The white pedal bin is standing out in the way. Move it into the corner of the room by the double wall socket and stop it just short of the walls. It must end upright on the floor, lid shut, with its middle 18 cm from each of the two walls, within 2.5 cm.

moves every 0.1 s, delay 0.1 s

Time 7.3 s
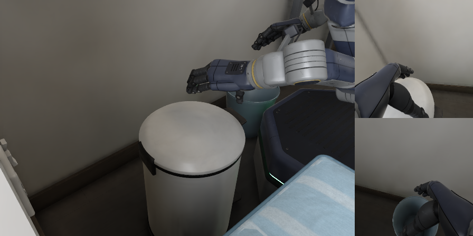C538 R573615489456584469440499580096t515488623i521606624m504606625r487607622l472604602e681600458 L519598403486588545592528472096t515512623i521394624m504394625r487393622l472396602e606597406

hold
L508500497499501501500
L521502491497504503500
L533504487495506505500
L541505484493507507500
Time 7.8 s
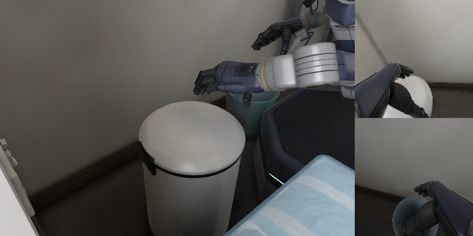C538 R573615489456584469440499580096t515488623i521606624m504606625r487607622l472604602e681600458 L525599401485589543590530467096t515512623i521394624m504394625r487393622l472396602e609595408

L545507484492509508500
L546509484491510508500e527474515
L545511486490510508500e530469511
L542512488489510508500e526470511
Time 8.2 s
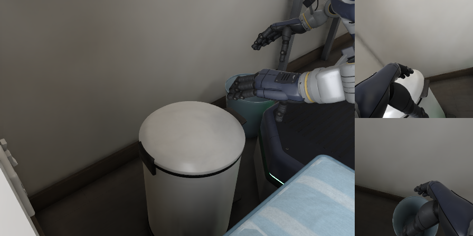C538 R573615489456584469440499580096t515488623i521606624m504606625r487607622l472604602e681599458 L544602393479592533580536452096t515512623i521394624m504394625r487393622l472396602e619585416

L537514490488510507500e518476511
L533515492488510507500e510482513
L528517494488510507500e501491516
L524518496488510507500e496496516
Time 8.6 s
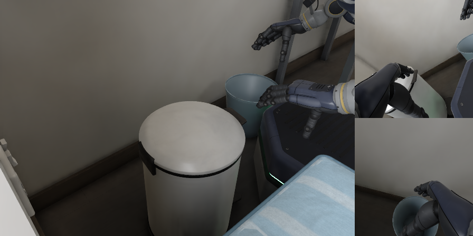C538 R573615489456584469440499580096t515488623i521606624m504606625r487607622l472604602e681599458 L560608389471594520568535435096t515512623i521394624m504394625r487393622l472396602e627574422

L519519499487510507500e497495514
L514520500487510506500e495498514
L509522502488510506500e492502512
L504524503488511506500e494500510
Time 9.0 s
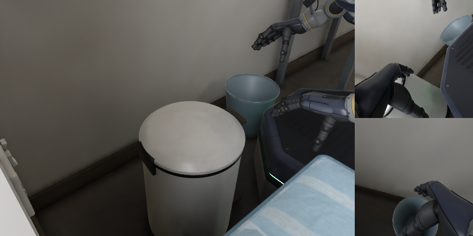C538 R573615489456584469440499580096t515488623i521606624m504606625r487607622l472604602e681600458 L567617388463593507554527420096t515512623i521394624m504394625r487393622l472396602e625573429

L498525505488511505500
L493526506488511505500
L489529507488511505500
L484530508488512505500
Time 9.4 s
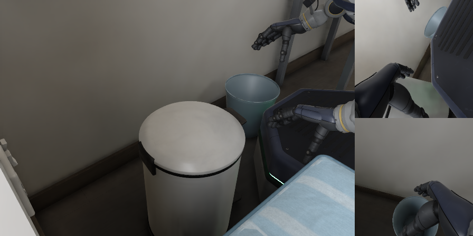C538 R573615489456584469440499580096t515488623i521606624m504606625r487607622l472604602e681599458 L565628390456590497537515408096t515512623i521394624m504394625r487393622l472396602e623572433

L478531509489512504500
L473533510490512504500
L470532510491512503500
L470528509492511502500
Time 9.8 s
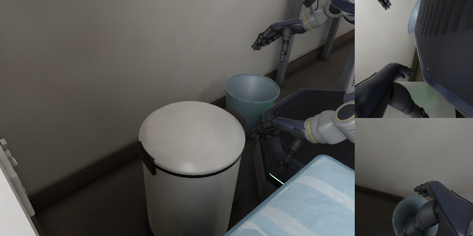C538 R573615489456584469440499580096t515488623i521606624m504606625r487607622l472604602e681599458 L555643394449586491519501402096t515512623i521394624m504394625r487393622l472396602e623575431

L475523507494509502500e493515489
L481517506496507501500e492513492
L488510504498504500500
L495503501
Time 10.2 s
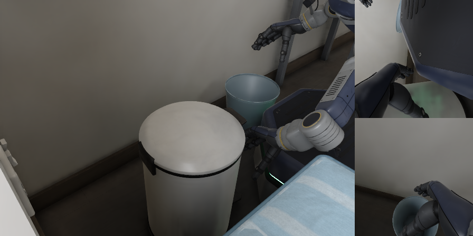C538 R573615489456584469440499580096t515488623i521606624m504606625r487607622l472604602e681600458 L544652397446584490506493400096t515512623i521394624m504394625r487393622l472396602e620581426

L499500500
hold
hold
L495500498
L487500496
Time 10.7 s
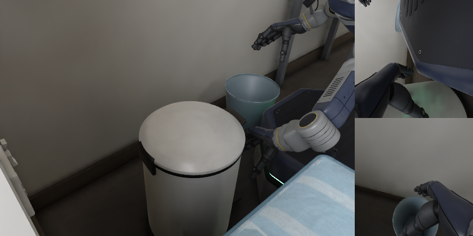C538 R573615489456584469440499580096t515488623i521606624m504606625r487607622l472604602e681600458 L543652397446584491506493400096t515512623i521394624m504394625r487393622l472396602e619582425

L482500495
L481500495
L479500495
L475500496
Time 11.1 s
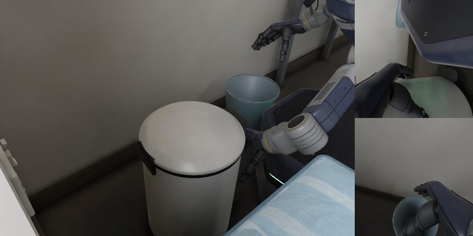C538 R573615489456584469440499580096t515488623i521606624m504606625r487607622l472604602e681600458 L536652395446584491506493400096t515512623i521394624m504394625r487393622l472396602e616586422

L470500497
L463500496500501501500t495498500e476519487
L459500496t494498500e471521485
L455500496t493497501l498501501
